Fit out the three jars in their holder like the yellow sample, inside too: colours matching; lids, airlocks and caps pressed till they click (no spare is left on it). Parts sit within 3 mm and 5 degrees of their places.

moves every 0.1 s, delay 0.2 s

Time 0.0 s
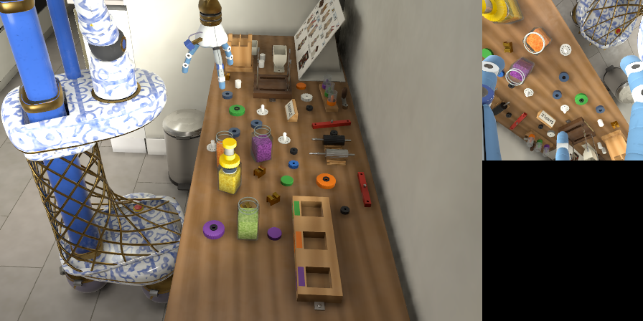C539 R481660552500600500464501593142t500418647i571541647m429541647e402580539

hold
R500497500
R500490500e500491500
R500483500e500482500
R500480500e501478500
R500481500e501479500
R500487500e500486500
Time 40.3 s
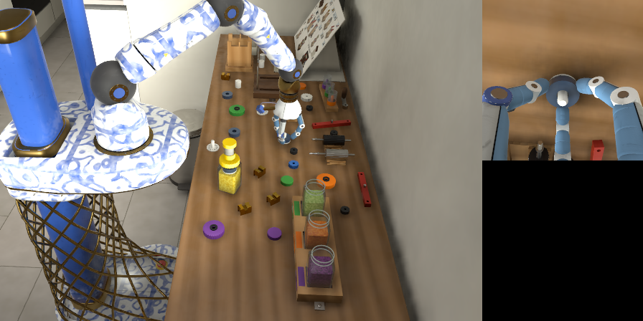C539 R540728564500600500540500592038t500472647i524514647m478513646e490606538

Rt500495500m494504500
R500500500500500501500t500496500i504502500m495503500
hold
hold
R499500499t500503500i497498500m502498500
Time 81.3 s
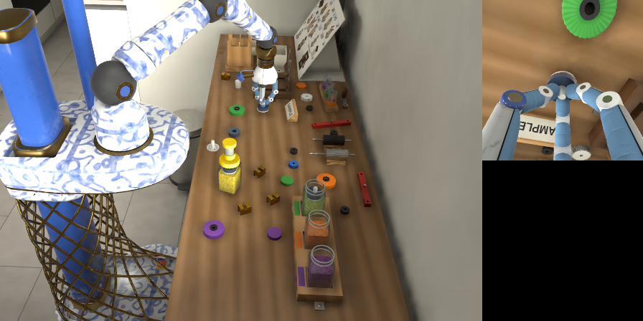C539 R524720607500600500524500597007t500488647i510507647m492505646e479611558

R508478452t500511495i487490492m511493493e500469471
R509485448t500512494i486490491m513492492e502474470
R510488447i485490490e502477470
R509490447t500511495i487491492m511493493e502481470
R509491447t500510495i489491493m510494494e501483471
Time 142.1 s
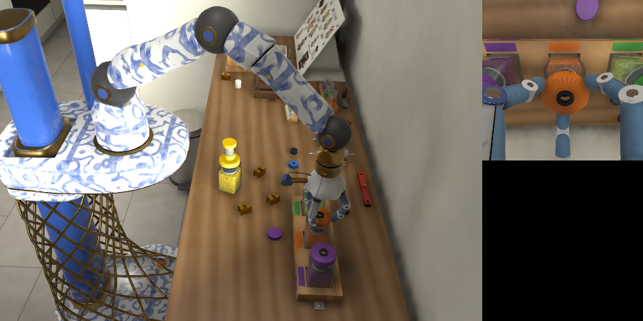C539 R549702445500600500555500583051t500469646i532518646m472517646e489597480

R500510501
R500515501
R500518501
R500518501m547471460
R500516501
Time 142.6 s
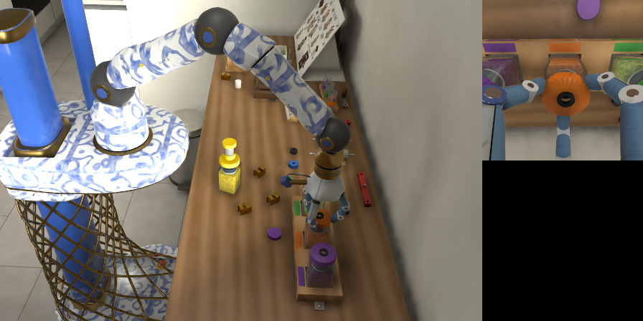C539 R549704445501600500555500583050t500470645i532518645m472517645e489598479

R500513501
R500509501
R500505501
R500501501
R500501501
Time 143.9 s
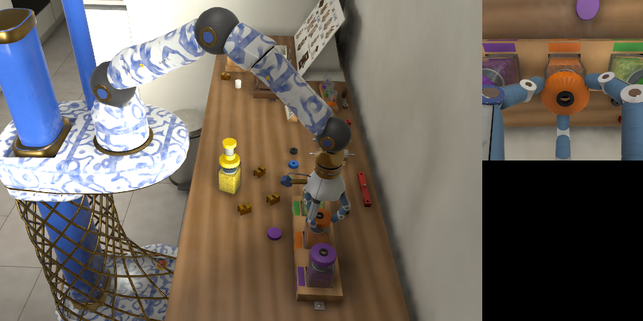C539 R549703445500600500555500583055t500467645i534519646m470518646e489597479

R500490501t500490501i506504500m492505500
R499480502t500487501i507505500m491505500
R494473510t500490501i505504500m493503500
R487473519t500496500i501501500
R480484530i499500500
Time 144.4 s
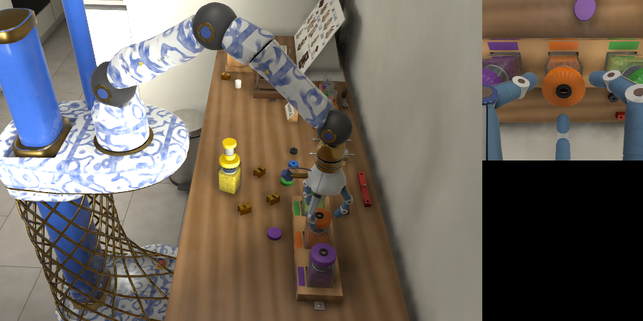C539 R549698446500600500555500583073t500456646i540522646m463522646e487595480

R476497539
R474505543e486479525
R473507543
R473507542
R474507543
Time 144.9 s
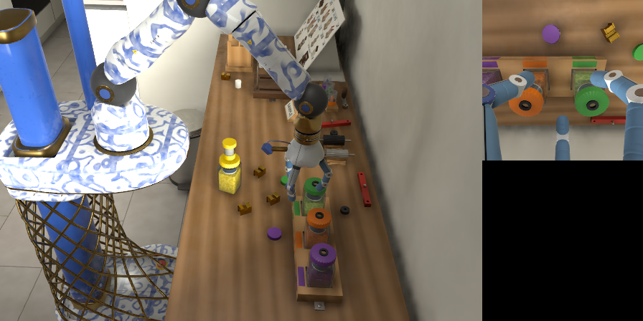C539 R536694468501600500555500583075t500454646i540523646m461522646e477580493

R474507543
R474507542
R474507542
R475507539
R482510528
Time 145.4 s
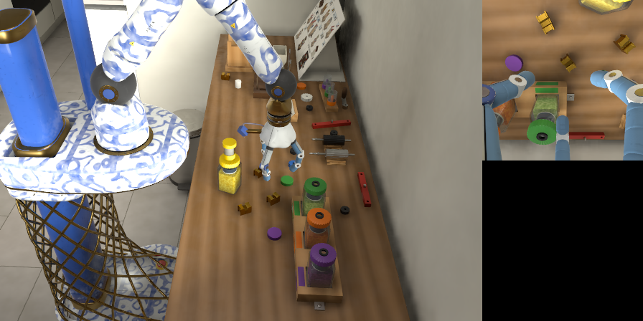C539 R523697489501600500555500583075t500454646i540523646m461522646e471574501

R490513515
R497509506
hold
R500500500
hold
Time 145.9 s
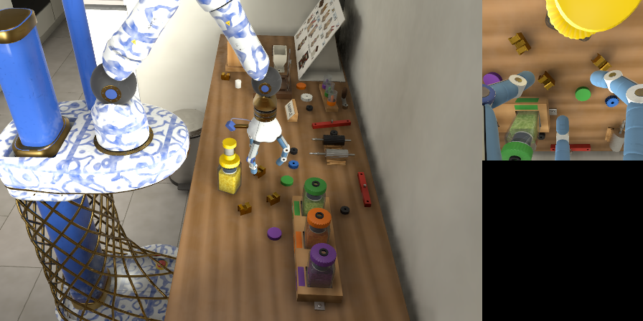C539 R517702499500600500555500583075t500454646i540523646m461522646e470573507

hold
B502506500
B506516499
B511528498
B515538498
B518546498
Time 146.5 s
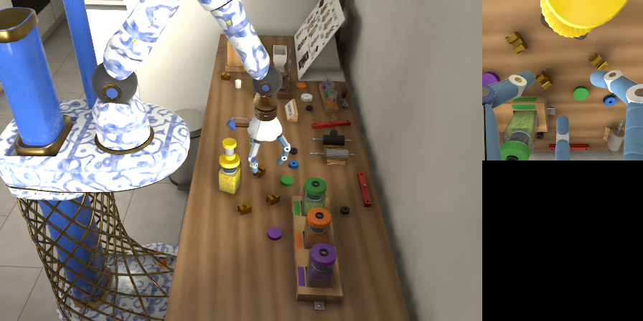C539 R518702502500600500555500583075t500454646i540523646m461522646e471573510

B521553497
B523558497
B523560497
B523560497
B522557497
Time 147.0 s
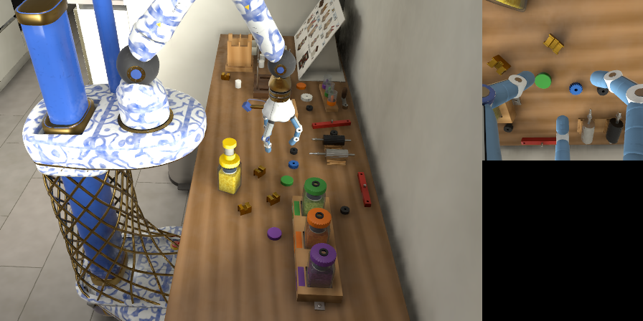C539 R529702526500600500556500583075t500454646i540523646m461522646e482573534

B521553497
B518546498
B514538498
B510528499
B507516499
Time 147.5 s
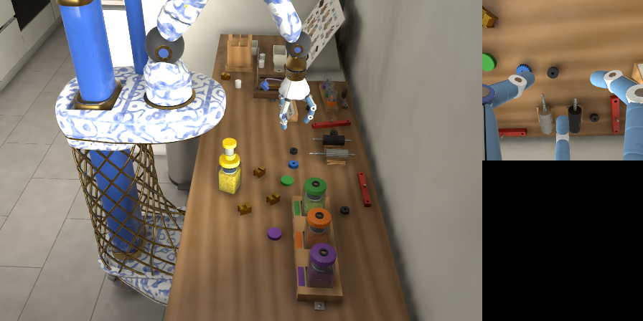C539 R544702556500600500557500582075t500454646i540523646m461522646e498573566

hold
hold
hold
hold
hold
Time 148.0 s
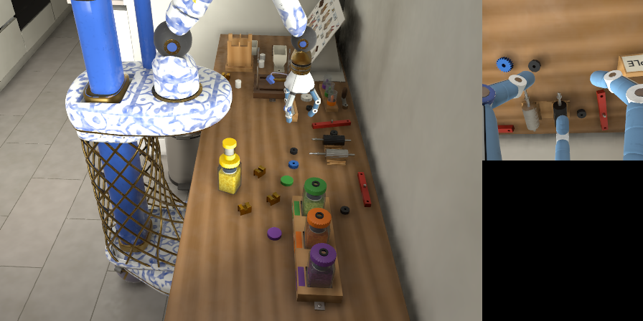C539 R546702561500600500557500582075t500454646i540523646m461522646e500573570

hold
hold
R507500509500498500500
R515501519500496500500
R524502531500494500500
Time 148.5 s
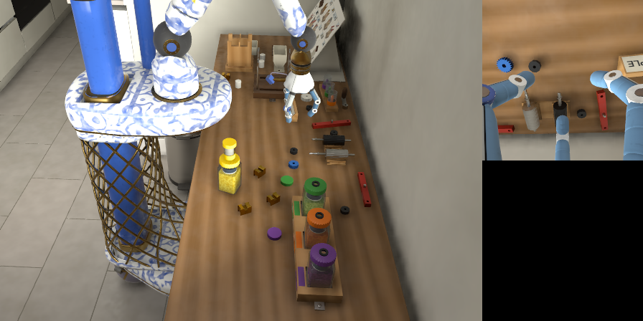C539 R547702562500600500557500582075t500454646i540523646m461522646e500573571

R530502539500493500500
R533502543500492500500
R533502544500491500500
R533502544500491499500
R534502544501492499500
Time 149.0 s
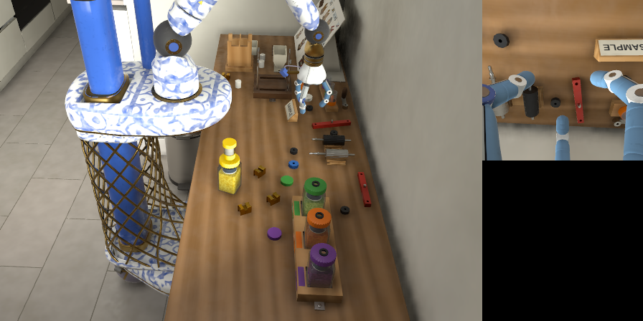C539 R560703578499600500548501588075t500454646i540523646m461522646e506579578

R534503544501492499500
R533503543500492499500
R533502543500492499500
R531503541501492499500
R523508530501494499500
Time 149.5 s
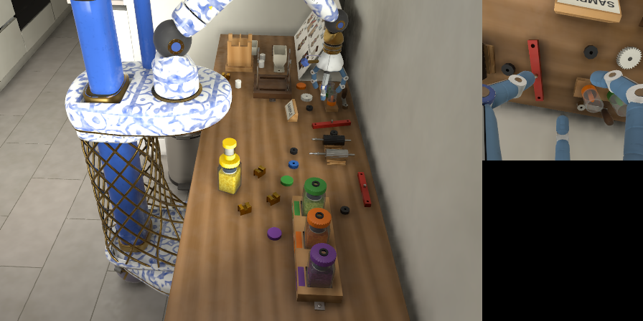C539 R579704601499600499533501594075t500454646i540523646m461522646e516592588

R514511517501496499500
R506507507
hold
R500500500500500500500
hold
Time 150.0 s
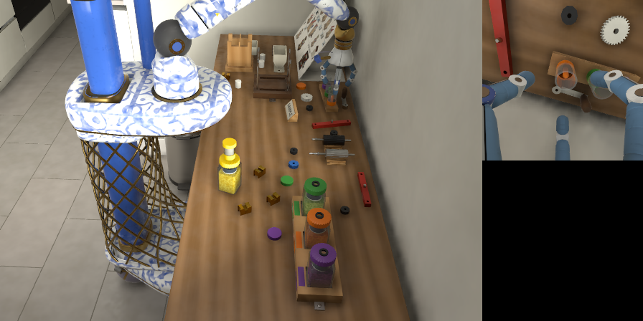C539 R590708615500600500524500597075t500454646i540523646m461522646e522604594

hold
R498503500t500503500i498499500m502499500
R497506501t500505500i496498500m504498500
R497508502i496498500
R498508501t500504500i496497500m504498500
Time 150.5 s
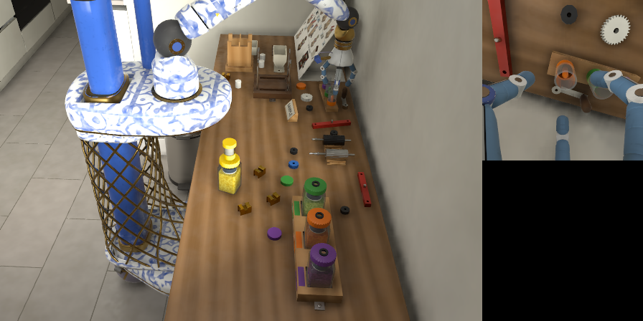C539 R589709615500600500524500597073t500456646i539523646m462522646e523605594

R499508501t500504500i496497500m504498500
R499508501t500504500i496498500m504498500
R499508500t500504500i496498500m504498500
R499509500t500504500i496498500m504498500
R500509500t500504500i496498500m503498500e501505504
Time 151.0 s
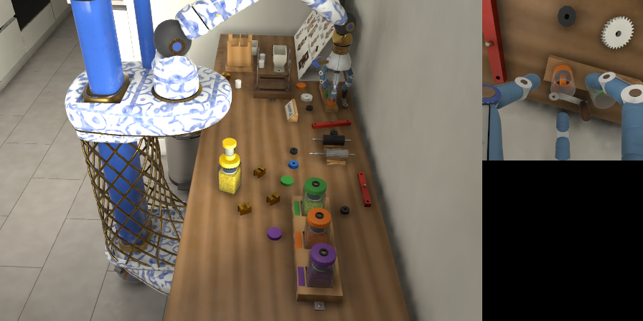C539 R589713616500600500524500597061t500462646i534519647m467519646e523607595

R500507500t500504500i496498500m503498500
R500504500t500504500i496498500m503498500
Rt500504500i496497500m503498500
Rt500504500i496497500m503498500
Rt500504500i496498500m503498500
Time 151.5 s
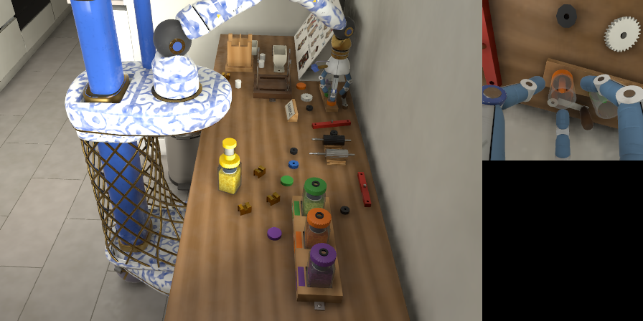C539 R588717616500600500524500597049t500468646i528516647m472516646e524609596

Rt500504500i496498500m503498500
Rt500504500i496498500m503498500
Rt500504500i496498500m503498500
Rt500504500i496498500m503498500
Rt500501501i500499500m503498501
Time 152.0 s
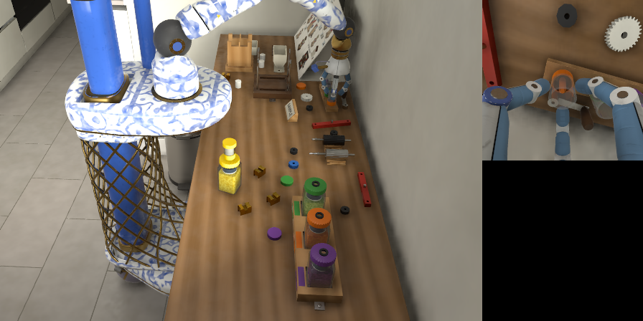C539 R588717616500600500524500597035t500475646i522513647m477513646e524609596

Rt500499500m503498500
Rm504498500
Rm504498500
R500498500m504498500
R500489499i498499499m501499499
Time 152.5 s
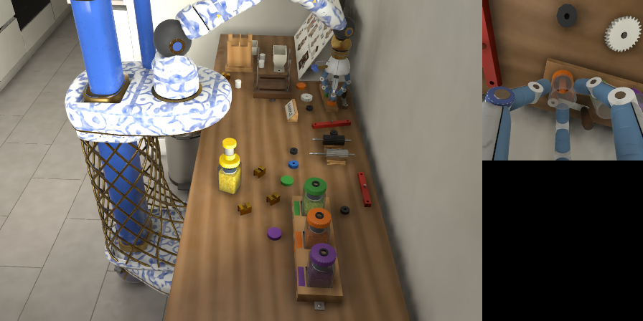C539 R588717616500600500524500597031t500475647i522512647m481511647e524609596

R499477498t500506498i492496497m506496497
R497465491t500510497i487494495m510494495
R496460481i488494495m511494495
R493468466t500509496i488493494m512494494
R490481453t500510496i487492494m513493493
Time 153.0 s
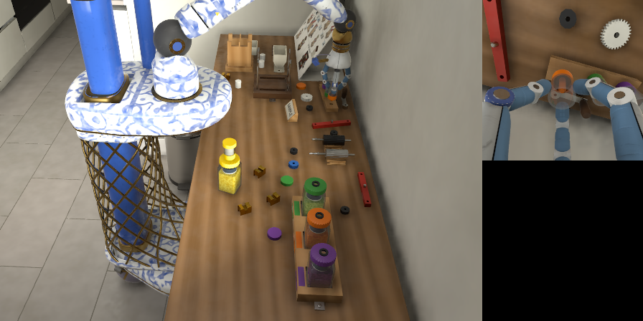C539 R588708614500600500524500597028t500476646i520511646m483509646e521603594

R489489447t500511495i485491493m515492492
R489491446t500510496i487492494m513493494
R489492447t500509497i489493495m511494495
R489492447t500508497m510494495
R489492447e491488478
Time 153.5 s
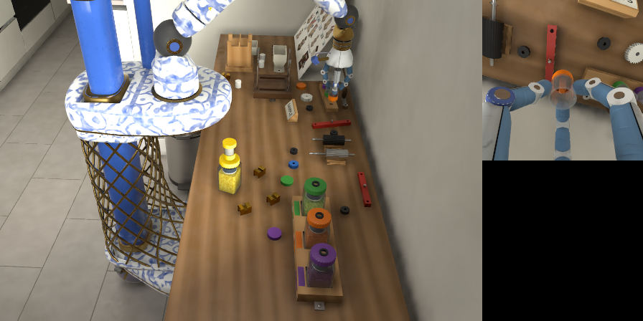C539 R582697587500600500524500597027t500477646i520511646m484510646e515587578

R489492447
R489492447
R489492446
R489492446
R489492447
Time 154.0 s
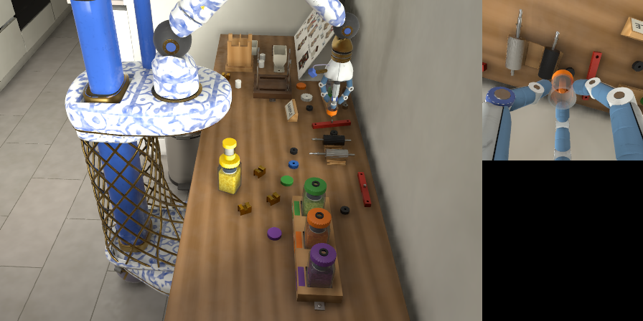C539 R576693562500600500524500597027t500477646i520511646m484509646e510582568

R488492447
R488492447
R489492447
R489492447
R489492447
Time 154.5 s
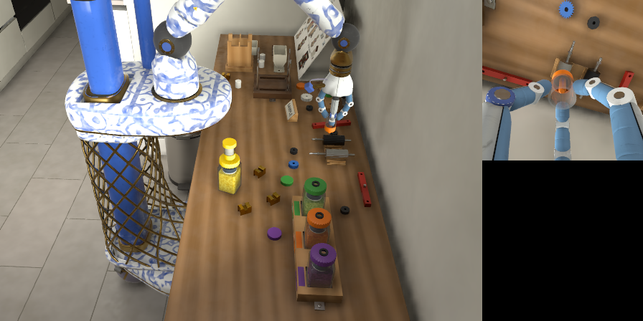C539 R568689530500600500524500597027t500477646i520511646m484509646e505579552

R489492447
R489492447e497505480
R489492447e498507480
R489492447e497509478
R489493447e497511476
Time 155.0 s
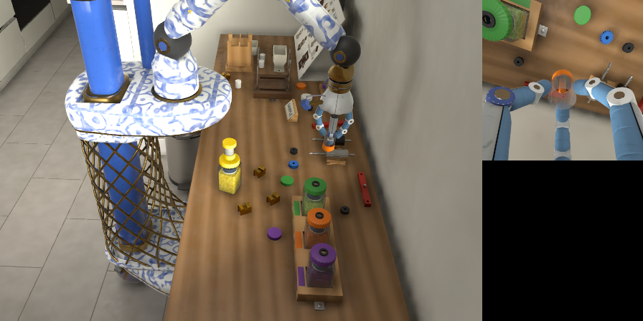C539 R562685504500600500524500597027t500477646i520511646m484509646e503581542

R488495447e498514474
R488497446e499517473
R489498446i490493495m510495495
R489498447t500509496i489492495
R489498447t500511495i487491494m512494494
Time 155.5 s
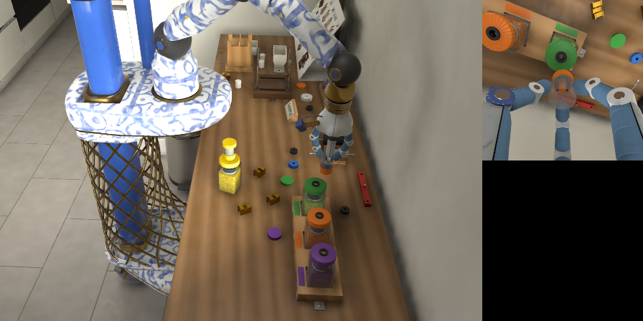C539 R555682475499600501524499597027t500477646i520511646m484509646e502588528

R489500450t500509496i489493495m510494495
R492505463t500510496i487492494m511493495
R496509479t500512495i485491492m513492493
R499507491i484490492m514492493
Rt500508497i489493495m509495496
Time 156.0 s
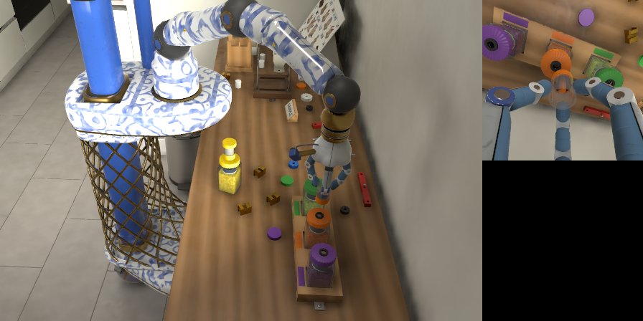C539 R549682449499600501524499597027t500477646i520511646m484510646e501604512

R500500500499500499500
hold
hold
R499505501
R499511501
